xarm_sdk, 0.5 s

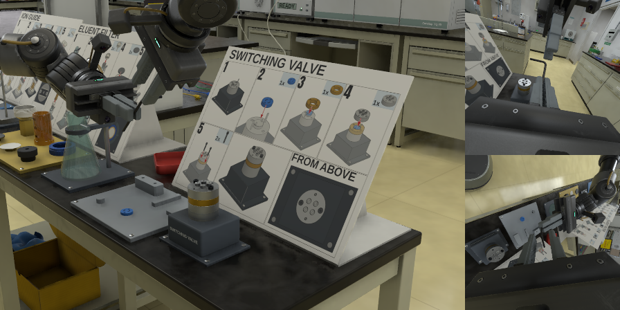R 535 10 248, -9 70 -70, -9 70 71, 26. L 533 66 198, 12 -99 -11, -99 -12 0, 3. Base. Camera 194 -764 423, 51 80 -32, 84 -54 0
right.set_servo_cartesian([535.4, 10.4, 247.8, 134.8, 0.0, -172.7])
right.set_gripper_position(202)
left.set_servo_cartesian([532.8, 66.2, 198.0, 179.6, -83.8, -82.5])
left.set_gripper_position(26)
base.move(0.0, 0.0, 0.0)

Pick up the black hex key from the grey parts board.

right.set_servo_cartesian([535.5, 13.4, 243.4, 134.8, 0.0, -172.6])
right.set_gripper_position(179)
left.set_servo_cartesian([531.3, 65.1, 200.7, 180.2, -84.7, -83.2])
left.set_gripper_position(0)
base.move(0.1, 0.0, 0.0)
